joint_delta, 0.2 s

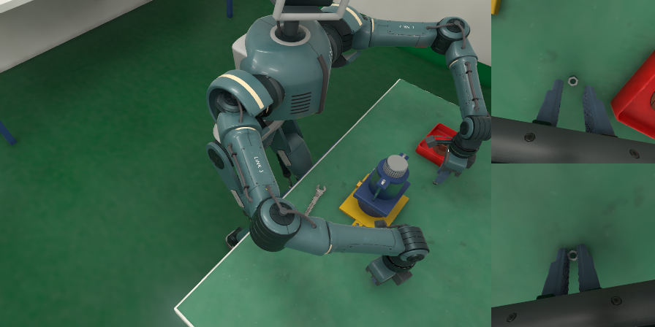R joints 89 36 -104 81 -89 75 -114, 532 -201 12, 0 0 -100, 36 93 0, 12. L joints 97 37 -110 89 96 -74 64, 508 192 41, 0 -1 -100, -25 97 0, 26. Torso joints 333. Base. Camera 488 -670 912, -41 45 -79, 74 68 0

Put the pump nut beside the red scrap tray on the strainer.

R527508513518514531466488 L482497496496487515502500
